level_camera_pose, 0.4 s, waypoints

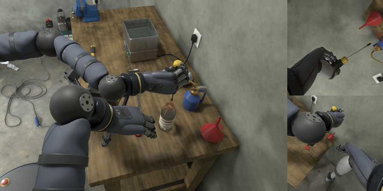R -23 493 289, 0 100 0, 90 0 44, 96, tips 15 -12 123, 21 106 124, 4 106 125, -13 107 122, -28 104 102. L 125 467 503, 54 8 84, -84 -1 54, 22, tips 15 -27 124, 21 -64 126, 4 -64 125, -13 -60 121, -28 -59 109. Camera 791, 3 76 65, 100 -4 0
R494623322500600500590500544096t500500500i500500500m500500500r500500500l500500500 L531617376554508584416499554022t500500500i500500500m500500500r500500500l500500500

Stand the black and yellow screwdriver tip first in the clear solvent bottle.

L532632376554508584416497554007t500479493i499513496m500505498r500504499
